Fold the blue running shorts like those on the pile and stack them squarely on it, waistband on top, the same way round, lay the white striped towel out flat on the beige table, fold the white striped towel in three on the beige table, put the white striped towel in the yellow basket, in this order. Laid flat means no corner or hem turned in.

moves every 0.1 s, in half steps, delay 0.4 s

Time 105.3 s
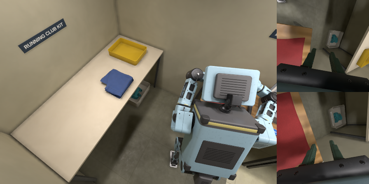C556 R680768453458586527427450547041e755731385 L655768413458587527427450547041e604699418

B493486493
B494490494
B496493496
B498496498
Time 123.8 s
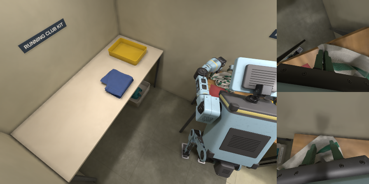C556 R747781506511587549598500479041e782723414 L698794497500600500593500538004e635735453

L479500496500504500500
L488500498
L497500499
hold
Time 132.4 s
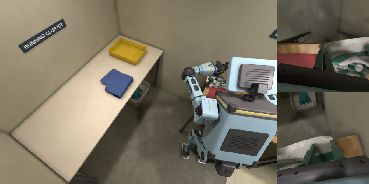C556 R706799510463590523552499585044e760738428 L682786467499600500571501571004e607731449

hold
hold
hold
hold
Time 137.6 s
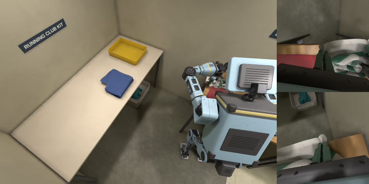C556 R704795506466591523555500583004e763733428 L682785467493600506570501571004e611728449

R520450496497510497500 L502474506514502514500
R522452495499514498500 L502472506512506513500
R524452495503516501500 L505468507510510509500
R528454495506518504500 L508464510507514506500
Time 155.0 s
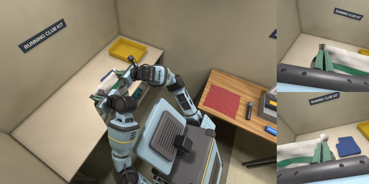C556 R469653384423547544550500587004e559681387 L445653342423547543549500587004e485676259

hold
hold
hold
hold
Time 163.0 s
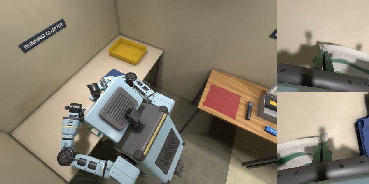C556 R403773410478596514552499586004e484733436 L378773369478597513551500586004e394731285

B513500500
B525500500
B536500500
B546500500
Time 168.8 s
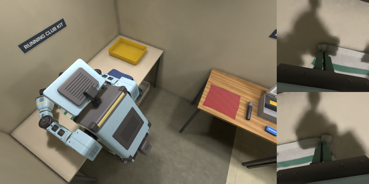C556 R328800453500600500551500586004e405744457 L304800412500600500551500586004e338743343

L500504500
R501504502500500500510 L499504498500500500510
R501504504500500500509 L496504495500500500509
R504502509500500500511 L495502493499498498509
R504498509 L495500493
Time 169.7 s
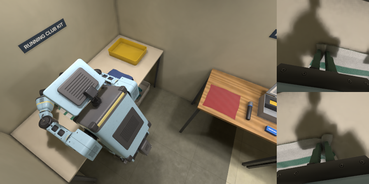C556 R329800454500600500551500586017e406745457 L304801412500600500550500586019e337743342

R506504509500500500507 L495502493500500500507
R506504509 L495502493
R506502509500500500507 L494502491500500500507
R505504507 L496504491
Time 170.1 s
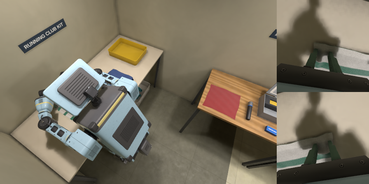C556 R330800456500600500551500586033e406745459 L303801410500600500550500586032e336743340

R503504507 L497504493
R501504504
hold
R501504502
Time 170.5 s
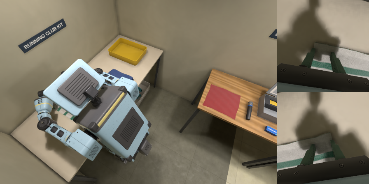C556 R331801458500600500551500586047e408745461 L302801408500600500550500586046e335743338

hold
hold
R500488500 L500486500
R500470500500498500500 L500468500
R500456500500492500500 L500454500501494502500
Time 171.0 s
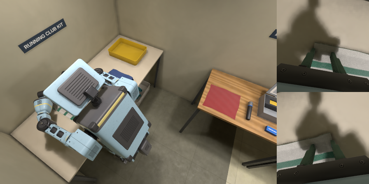C556 R331801458500600500551500586047e408746461 L302802407500600500550500586046e335743338

R502454499502486499497 L502452499501486502500
R502458499502478499500 L501458497501478502500
R502466499501472502500 L500466496501472502497
R504472500501468502500 L502472495503468501500
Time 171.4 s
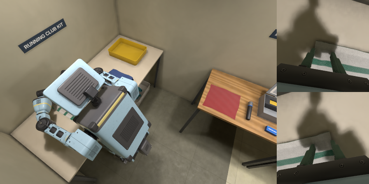C556 R331796458500600500549500587047e408743462 L301796407500600500549500587046e335741337

R506474500503466501500 L505472496503466501500
R506474498503466501500 L504474494501468502500
R508478499500468500500 L503476492501468502500
R508480499500468500500 L503480492503468501500
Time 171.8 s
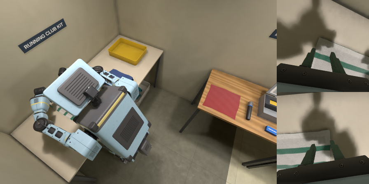C556 R332788458499600501530499595044e409740463 L302788407498600501530500595043e333737335

R508482499503468501497e509488511 L504482494503468501497
R507484497503468501500e509486511 L504482494503468501500
R508484499501468502500 L504482494503466501500
R506484500501468502500 L504484494503466501500
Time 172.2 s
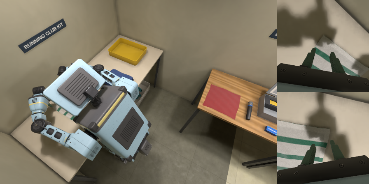C556 R333783458498600502509498600044e410738465 L303783405497600501509499600043e333735333

R506484498502468499500 L505484496503468501500
R506484498502468499500 L503484497503468501500
R504484499503468501497 L503484497503468501500
R504484500505468502500 L503486497505468502497
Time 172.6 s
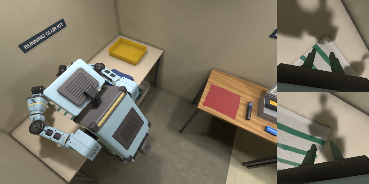C556 R335779458496600503484497599041e412736467 L303779404496600502484497599040e331734330

R504484500505468502500 L504486499505468502500
R506486498503466501500 L506486498505468502500
R506488498503468501500 L506486498505468502500
R504488499504468500500 L503486497504468500500
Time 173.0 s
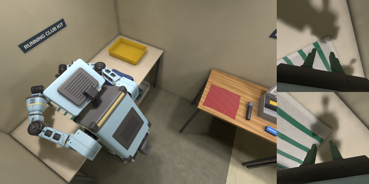C556 R336776457495600505458494590038e414734469 L304775403494600504458494590037e331732328

R504486499504468500497e507484506 L503486497504468500500
R504488499504468500500 L504488499503468503497
R504488499505468502500 L504490499503468503500
R504492499503470501500 L504492500504472500500
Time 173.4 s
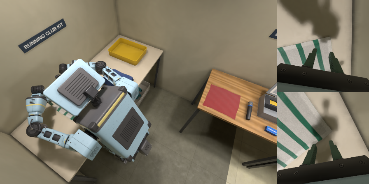C556 R337773457492600506437490577038e415732471 L305772402492599506437490577037e330731326

R503494501503476501500 L502494499504476500500
R502496499503482501500 L502496499503480501500
R502496499503486501500 L502496499503486501500
hold
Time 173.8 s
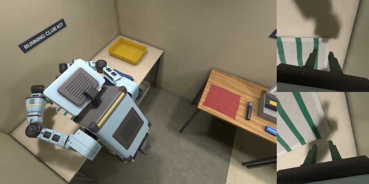C556 R338770456490599507422488561035e417730472 L306770402489599506422488562034e330731325

R500500500500498500500 L499500498500498500500
hold
hold
hold
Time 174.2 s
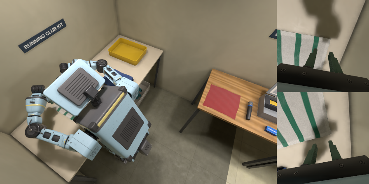C556 R339769457488599507415486550035e418730473 L307769402488599507415486551034e330731324

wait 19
B499500500
B491497500
B477493500
L506496500 B462489500
B452486499
B450486499
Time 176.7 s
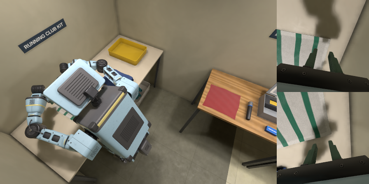C556 R339770456489599507415487550035e419730472 L307770402488599507415486550034e331731324

B454487499
B464489500
B478493500
hold
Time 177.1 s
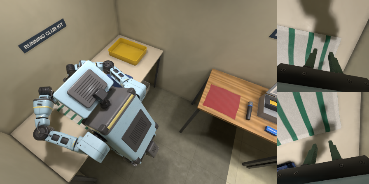C556 R357769452488599507415486550035e433730469 L325769398488599507415486551034e344731321

hold
hold
hold
hold
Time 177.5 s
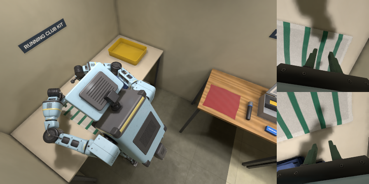C556 R371769449488599507415486550035e450730465 L339769394487599507415486551034e361731317

R502498499
hold
hold
hold
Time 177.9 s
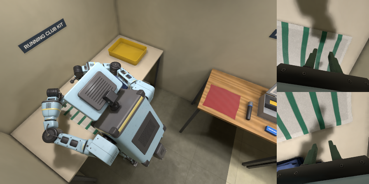C556 R370769449488599507415486550035e449730465 L338769394488599507415486551034e360731317

R515500490 L515502490498500501500
R530504477499500498500 L530504477496500500500
R544506465499500496500 L546504464493500499500
R555506454496500495500 L556504458491498499500
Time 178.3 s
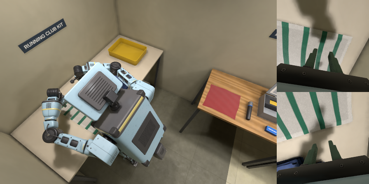C556 R370769449488599507415486550035e449730465 L337769394488599507415486551034e360731317

R560504452496500495500 L559506454491498499500e494486464
R559504453496500495500 L561508454488500498500e496474469
R560506452496500495500 L561506454488500498500e497472467
R560508452497500493500 L561506454490498497500e498480475
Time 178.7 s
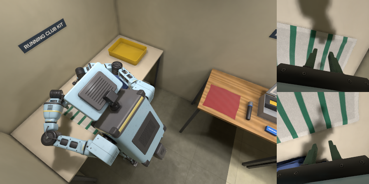C556 R379770442490599506414489550035e453732469 L347770387488599502415488551034e359732311

R560508452497500493500 L560506452490498497500e499482477
R558504451496500495500e512496508 L561506454489500500500e502470478
R559506453496500495500e515480509 L561506454489500500500e500474483
R557504455496500495500e511476506 L560504456490498497500e500486485
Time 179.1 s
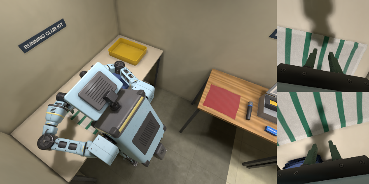C556 R392772431494600504414493551035e457734472 L360772377488599495414493551034e358727304

R554506457498500494500 L553506459490498497500e503486490
R545504462498500494500 L546506464491500499500e503476492
R536502472 L536502472495500498500e505478496
R527502481 L527502481495500498500
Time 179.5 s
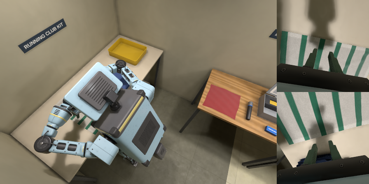C556 R405773421497600502414497551035e460731474 L373773367489599487414497551034e359722300

R514502488497500499500 L513502490
hold
L500500500
hold
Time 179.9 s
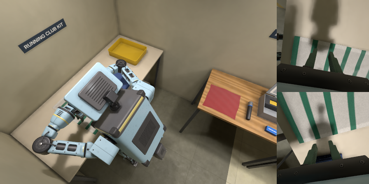C556 R413774414499600501414499551035e460731474 L381774361489598482414500551034e359718298

R502500499 L502500499
R513504495 L514504492
R527510487 L530510484
R541516479 L545518473
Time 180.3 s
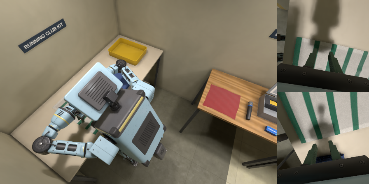C556 R414774414500600500414500551035e460732474 L382774360489598482414500551034e359718298

R549522476 L552524468
R549530476 L550530469
R543534478 L545534473
R536536483 L539536478502500499500
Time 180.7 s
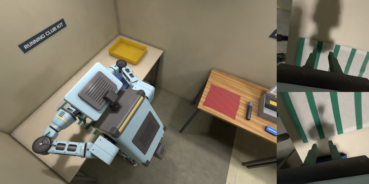C556 R419776411500600500414500551035e461733475 L388776357489598482414500551034e359719298

R533540485 L535540479e500516504
R525544488 L527544482
R520548490 L520548485
R515548494 L515548490
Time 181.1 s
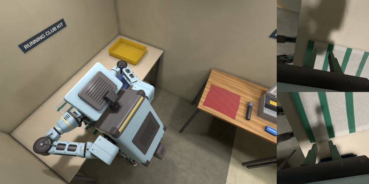C556 R427782407500600500414500551035e462736475 L397782351489598482414500551034e359722298

R511546496502498499500e503522501 L510544494
R506538498 L507536495
R502526499500500500500 L503528497
R502514499 L502516499
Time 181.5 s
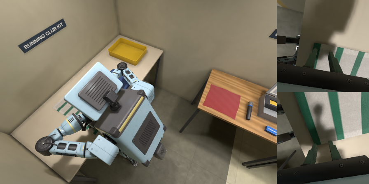C556 R433793404500600500414500551035e463744475 L403793347490598483414500551034e358728299

R502506499
hold
L500500500
hold
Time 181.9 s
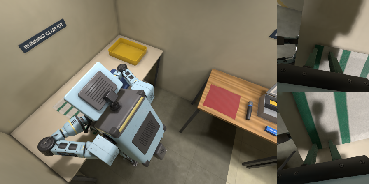C556 R434799404500600500414500551035e463746475 L404799347490598483414500551034e358732300

R500502500 L500502500
R500504500 L500504500
R500506500 L499506498
R500506500 L499506498
R500506500 L499504498
R500506500 L500504500
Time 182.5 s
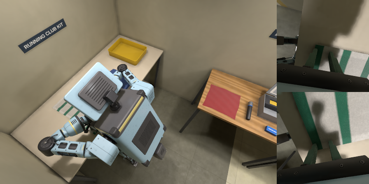C556 R434800404500600500414500550035e464747475 L404800347490598483414500551034e358733300

R500506500 L500506500
R500506500 L500506500
R500506500 L499506498
hold
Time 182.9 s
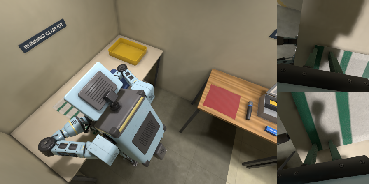C556 R434801404500600500414500550035e464748475 L404801346490598483414500551034e358734300

hold
R500506500500500500494 L500504500500500500494
R497506503 L496504501
R495506504499500498490 L494504502498500501490
R491504506499500498492 L493504503
R491506506500500500490 L491506504500500500490
